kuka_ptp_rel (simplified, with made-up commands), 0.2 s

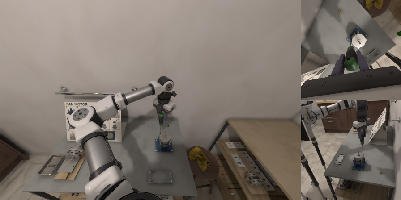R joints -30 96 78 108 81 100 152, 665 -191 268, 0 0 -100, -78 -63 0, 33. Torso joints 665. Base. Camera 255 -20 713, 79 -19 -58, -23 -97 0

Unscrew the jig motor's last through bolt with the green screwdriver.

PTP_REL {A1 -0.04, A2 1.47, A3 1.10, A4 -0.32, A5 -1.06, A6 -1.46, A7 -24.42}
GRIP(23.7)
